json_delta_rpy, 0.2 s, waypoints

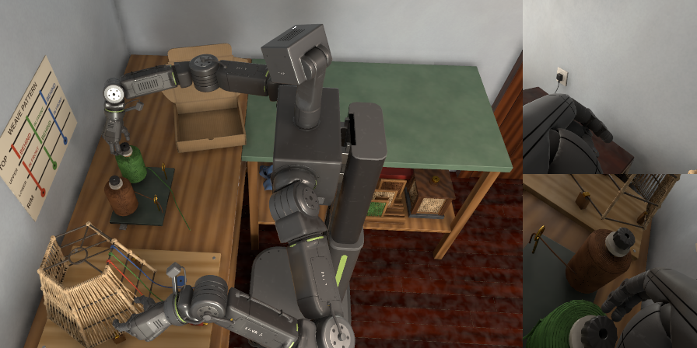R 649 -161 197, -5 -20 -98, 23 95 -21, 45, tips 13 11 104, 20 68 105, 5 68 105, -8 34 55, -18 33 50. L 413 489 426, 71 -41 -58, -53 -85 -5, 30, tips 12 -10 104, 12 -69 105, 6 -36 62, -9 -34 55, -18 -33 50. Base. Camera 105 819 1358, 5 -61 -79, -100 -7 0

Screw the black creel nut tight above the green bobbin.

{"right": {"position": {"x": -0.3, "y": -0.2, "z": -6.6}, "rotation": {"roll": -0.2, "pitch": -0.2, "yaw": 0.0}, "thumb": {"thumb_x": 0.1, "thumb_y": -0.3, "thumb_z": 0.0}, "index": {"index_x": 0.0, "index_y": 0.2, "index_z": 0.0}, "middle": {"middle_x": 0.0, "middle_y": 0.2, "middle_z": 0.0}, "little": {"little_x": -0.2, "little_y": 0.0, "little_z": -0.2}}, "left": {"position": {"x": 0.1, "y": 0.0, "z": -0.1}, "thumb": {"thumb_x": 0.0, "thumb_y": 0.2, "thumb_z": 0.0}, "index": {"index_x": 0.0, "index_y": -0.2, "index_z": 0.0}, "middle": {"middle_x": 0.0, "middle_y": -0.3, "middle_z": -0.5}, "little": {"little_x": 0.5, "little_y": 0.0, "little_z": -0.2}}, "base": {"forward": 0.0, "left": 0.1, "turn_left": 0.0}}
